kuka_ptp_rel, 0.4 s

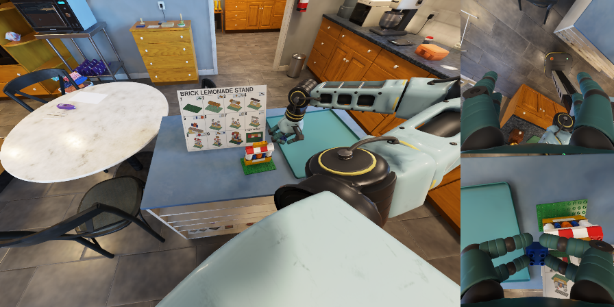R joints 60 116 -78 121 -88 69 132, 282 -495 170, 1 -1 -100, 58 81 0, 6, tips 19 -13 106, 19 10 105, -19 18 109, -19 -18 109. L joints 2 136 27 86 139 -113 108, 354 353 565, 0 0 -100, 0 -100 0, 112, tips 19 66 131, 19 -66 131, -19 -66 131, -19 66 131. Torso joints 802. Base. Head -41 52. Camera 107 -50 645, 46 -40 -79, -66 -75 0

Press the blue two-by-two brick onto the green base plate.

R: PTP_REL {A1 -5.59, A2 -5.21, A3 -10.14, A4 1.24, A5 -11.54, A6 -12.96, A7 4.99}
R: GRIP(6.4)
L: PTP_REL {A1 0.09, A2 -0.04, A3 -0.02, A4 0.08, A5 -0.01, A6 -0.01, A7 0.03}
